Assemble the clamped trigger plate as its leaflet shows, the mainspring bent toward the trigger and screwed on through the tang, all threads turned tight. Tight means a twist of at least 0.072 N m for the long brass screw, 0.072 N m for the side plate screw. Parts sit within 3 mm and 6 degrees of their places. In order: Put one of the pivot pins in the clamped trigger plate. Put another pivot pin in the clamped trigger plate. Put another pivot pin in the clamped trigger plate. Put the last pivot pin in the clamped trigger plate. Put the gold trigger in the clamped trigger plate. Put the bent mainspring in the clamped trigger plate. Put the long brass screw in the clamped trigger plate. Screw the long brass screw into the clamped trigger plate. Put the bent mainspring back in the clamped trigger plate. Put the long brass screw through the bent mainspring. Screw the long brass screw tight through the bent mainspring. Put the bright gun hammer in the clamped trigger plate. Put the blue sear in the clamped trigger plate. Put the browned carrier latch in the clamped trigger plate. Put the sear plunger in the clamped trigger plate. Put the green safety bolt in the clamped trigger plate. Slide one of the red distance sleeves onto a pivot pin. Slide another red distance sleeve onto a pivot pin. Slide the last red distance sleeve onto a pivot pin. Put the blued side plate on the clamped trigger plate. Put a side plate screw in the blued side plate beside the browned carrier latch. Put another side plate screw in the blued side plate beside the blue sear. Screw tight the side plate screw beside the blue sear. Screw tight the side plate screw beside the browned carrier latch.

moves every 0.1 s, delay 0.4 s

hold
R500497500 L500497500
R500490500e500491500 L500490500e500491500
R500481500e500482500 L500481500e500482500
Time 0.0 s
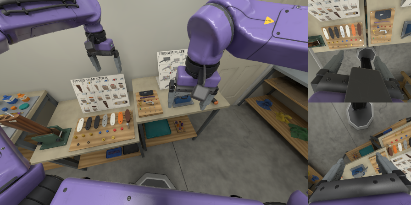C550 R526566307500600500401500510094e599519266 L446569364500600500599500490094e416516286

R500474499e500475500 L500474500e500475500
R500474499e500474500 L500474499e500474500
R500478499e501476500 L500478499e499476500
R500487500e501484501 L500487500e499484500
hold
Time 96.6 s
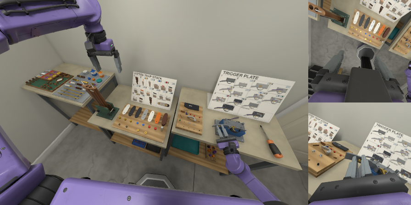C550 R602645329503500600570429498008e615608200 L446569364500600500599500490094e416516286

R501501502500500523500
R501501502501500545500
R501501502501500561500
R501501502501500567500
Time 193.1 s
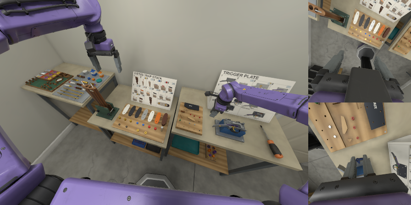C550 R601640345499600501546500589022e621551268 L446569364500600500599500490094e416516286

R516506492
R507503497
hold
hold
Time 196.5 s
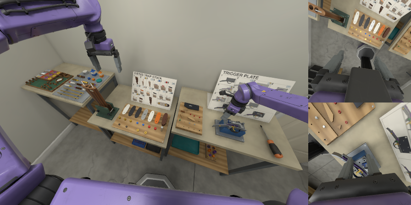C550 R602638345501600500581500559044e620550270 L446568364500600500599500490094e416516286

R433521530501547500500
R439523528501543500500
R447523525501537500500
R460522519501529501500
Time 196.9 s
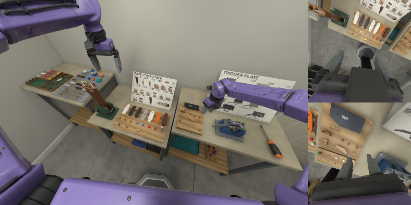C550 R578643356500600499600500504044e607552286 L446568364500600500599500490094e416516286

R472520513501520500500
R485514507501511500500
R494507503501505500500
R499502501
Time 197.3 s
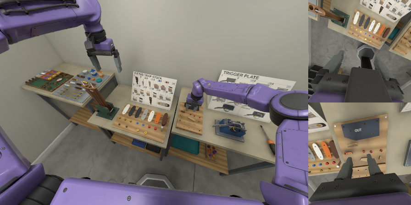C550 R559651365500600499591499458044e593559297 L446569364500600500599500490094e416516286

hold
hold
hold
R500506500
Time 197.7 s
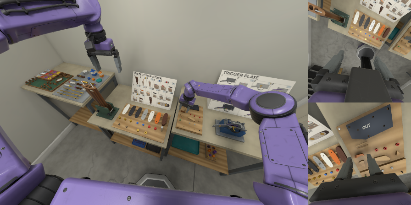C550 R555655367500600500586500449044e589562300 L446569364500600500599500490094e416516286

R500512500500499500500
R500516500
R501514500
R500509500
hold
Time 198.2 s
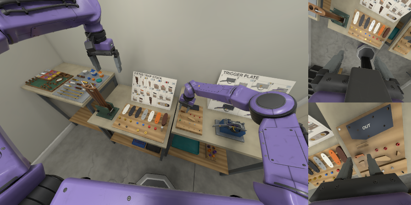C550 R555656367500600500586500449044e589563300 L446569364500600500599500490094e416516286

R500501500
R500500500500500500460
R500500500500500500460
R500500500500500500467
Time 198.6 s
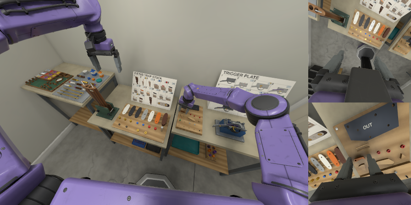C550 R555660367500600500587500450044e588565300 L446569364500600500599500490094e416516286

hold
hold
hold
R500495500
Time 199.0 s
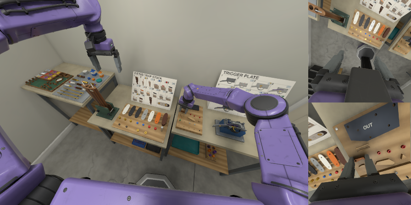C550 R555660367500600500587500450033e588565300 L446569364500600500599500490094e416516286

R502489499
R511480495
R523474490e520477488
R540472483
R554472477
R564475473
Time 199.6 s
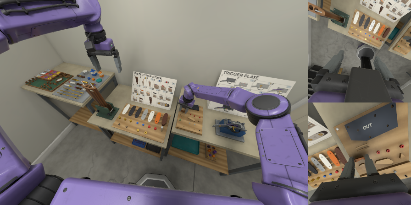C550 R557656366500600500587500450033e589563299 L446569364500600500599500490094e416516286

R568477471
R570481470
R570483469
R571485469
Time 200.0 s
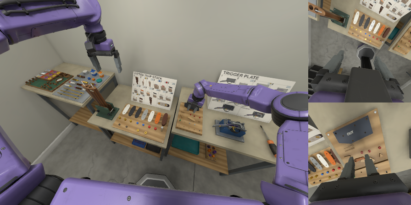C550 R573648360500600501587500450033e603555290 L446569364500600500599500490094e416516286

R571486469
R572489469499501500500
R571491470
R566495472
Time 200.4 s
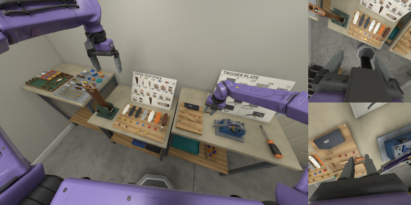C550 R597641349500600501587501450033e617551275 L446569364500600500599500490094e416516286

R558499475
R545505481
R532509487
R519508493
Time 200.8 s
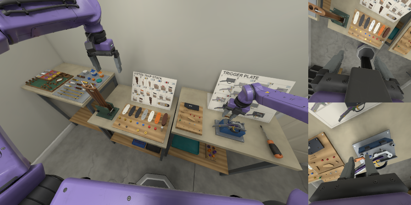C550 R621638339499600501586501449033e626553260 L446569364500600500599500490094e415516286

R509505496
hold
hold
hold
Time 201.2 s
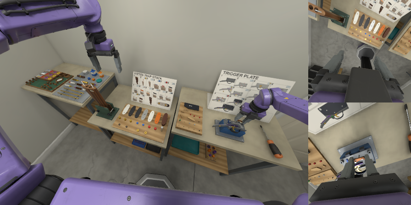C550 R634640333500600500586500449033e629556254 L446569364500600500599500490094e415516286

R500500500
R500501500
R500503500
R500504500
R500506500
R500506500
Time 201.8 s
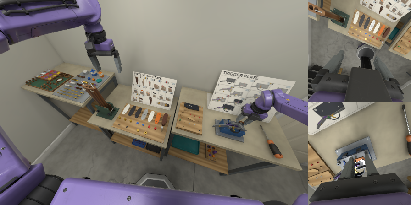C550 R635640333500600500586500449033e629556254 L446569364500600500599500490094e416516286

R500505500
hold
hold
hold
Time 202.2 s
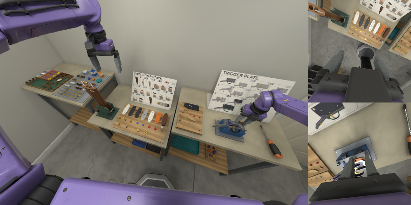C550 R635642333500600500586500449033e629557255 L446569364500600500599500490094e416516286

R499500500500500500517
hold
hold
R500500500
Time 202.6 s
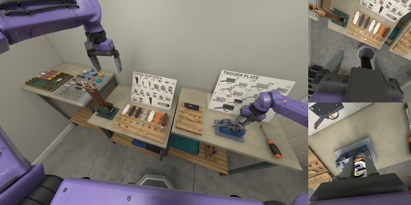C550 R635643333500600500586500449033e629557255 L446569364500600500599500490094e416516286

R500499500
R500494500
R498488500
R489480499500499500500
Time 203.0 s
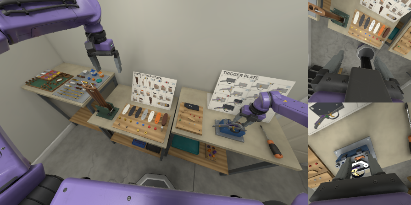C550 R635643333500600500586500449050e629557255 L446569364500600500599500490094e416516286

R477475497500498500500
R459476494500496500500
R444480492500494500465
R432487491500493500500
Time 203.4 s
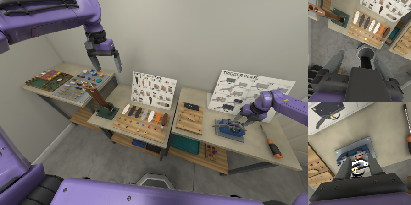C550 R633639333500600500586500450050e629556254 L446569364500600500599500490094e415516286

R427493491500493500500e494486506
R426501491500492500500
R427509491499492500500
R430521490499493501500
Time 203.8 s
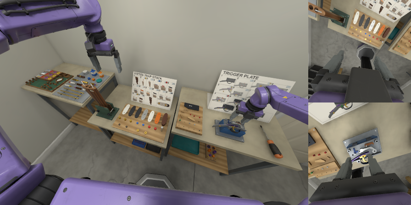C550 R613632330500600500590500456014e629553251 L446569364500600500599500490094e416516286

R435531491500494501500
R447539493500495501500
R461543495500496501500
R476541497
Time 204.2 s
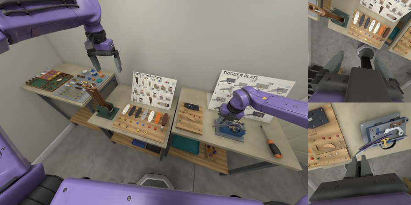C550 R589636327501600500593499464015e625548258 L446569364500600500599500490094e416516286

R487536498
R495523499
hold
R500503500
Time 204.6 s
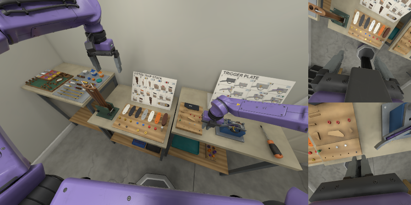C550 R576650326501600500595499468015e620550269 L446569364500600500599500490094e416516286

hold
hold
R500506501
R501512501
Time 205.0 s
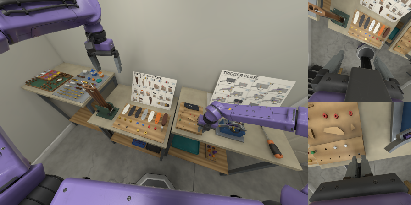C550 R575654325501600500595499468015e619552272 L446569364500600500599500490094e416516286

R501515501
R500514500
hold
R500504500
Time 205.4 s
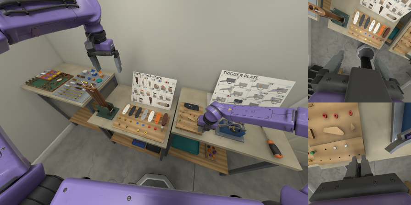C550 R575657326500600500595500468015e619553273 L446569364500600500599500490094e416516286

hold
R500500500500499500486
hold
hold
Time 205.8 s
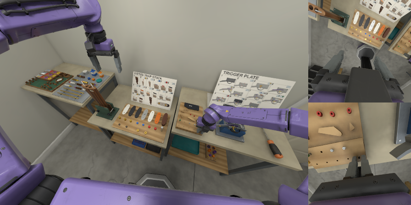C550 R575660326500600500595500468015e619555274 L446569364500600500599500490094e416516286

hold
hold
R500500499
hold
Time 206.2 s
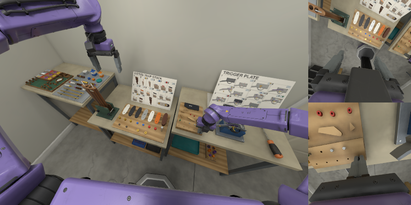C550 R575660326500600500595500469004e619555274 L446569364500600500599500490094e416516286

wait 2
R500493500
R500485500500501500500
R502472500500502500500
R506462501500506500500
R516452503500516500500
R529448506500528500500
R542455509499540500500
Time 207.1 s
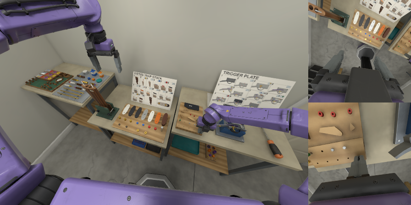C550 R575657326500600500595500468004e619553272 L446569364500600500599500490094e416516286

R551467511499548500500
R556483512499553500500
R557495513500554500500
R556506512500553499500
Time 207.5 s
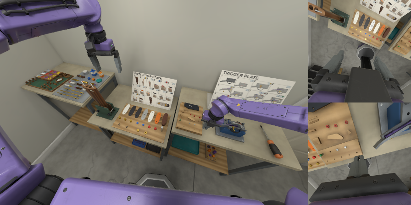C550 R582640327500600501586500448004e624549262 L446569364500600500599500490094e416516286

R551514511500549499500
R540520508500538499500
R527522506500526499500
R515516503500513499500
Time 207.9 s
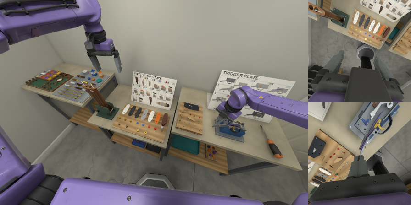C550 R603635332499600500532500405004e627551256 L446569364500600500599500490094e416516286

hold
R501502500500501500500
hold
hold
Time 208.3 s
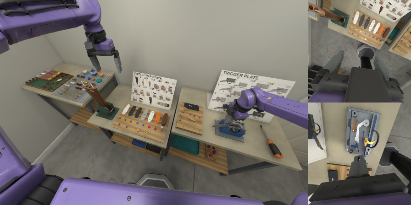C550 R613641334500600500496500400004e627555258 L446569364500600500599500490094e415516286

R500501500
R500503500
R500504500
R500505500
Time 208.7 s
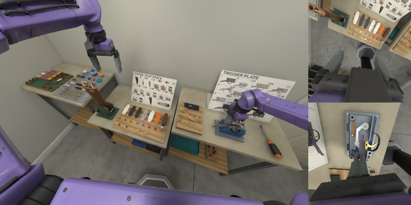C550 R614642334500600500494500400004e627555258 L446569364500600500599500490094e416516286

R500505500
R500505500
hold
hold
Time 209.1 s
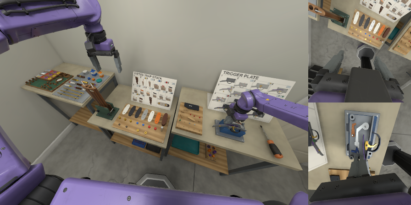C550 R614643334500600500494500400004e627555258 L446569364500600500599500490094e416516286

hold
R500500500501500500510
R500500500500500500506
hold
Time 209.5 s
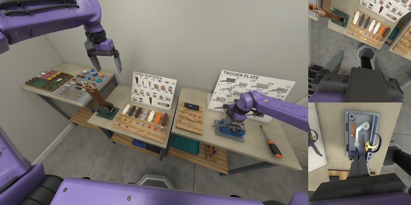C550 R614644334500600500494500400004e627556259 L446569364500600500599500490094e416516286

hold
R500499500
R500493500
R497486500
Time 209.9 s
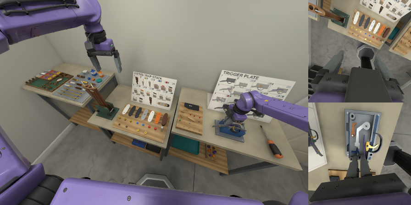C550 R614645334500600500494500400010e627556258 L446569364500600500599500490094e416516286

R487482501500496500500
R473483503500492500500
R455488507500486500500
R440495510500481500509
R430502511500477500500
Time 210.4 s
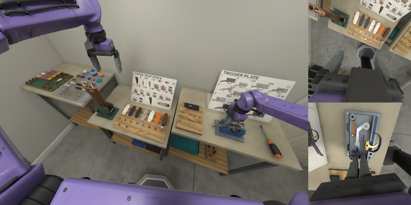C550 R613641334500600500495500400010e627554258 L446569364500600500599500490094e415516286

R427507512500476500500
R425510511500476500500
R426513511500476501500
R427515511500476501500
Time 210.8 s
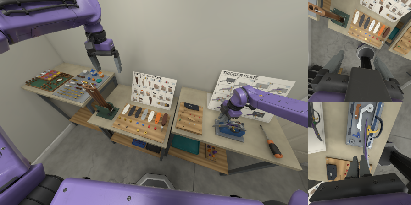C550 R598638337500600500512500401019e622550266 L446569364500600500599500490094e416516286

R429517511501477501500
R435518510501479501500
R443519509501482501500
R457520507500486501500
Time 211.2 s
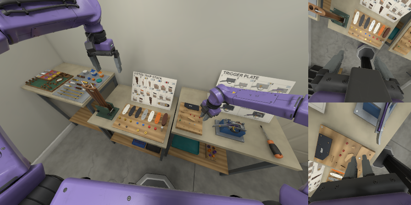C550 R573642341501600499540499408019e612549280 L446569364500600500599500490094e416516286

R469519505500490501500
R483513503
R493506502
hold
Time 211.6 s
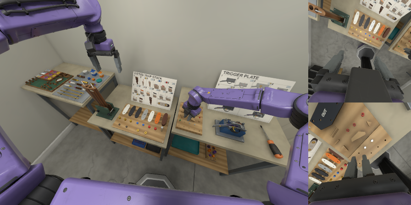C550 R551648344501600500561499421019e599553292 L446569364500600500599500490094e416516286

hold
hold
hold
R500506500
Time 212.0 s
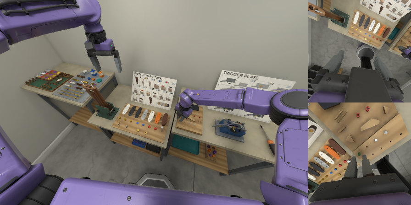C550 R544652346500600500566500425019e596555294 L446569364500600500599500490094e416516286

R500512500
R500516499
R501514500
R500509500
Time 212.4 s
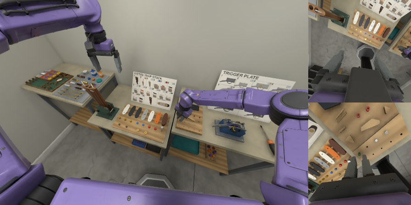C550 R545653346500600500566500425019e596555295 L446569364500600500599500490094e416516286

hold
hold
R500500500501500500481
hold
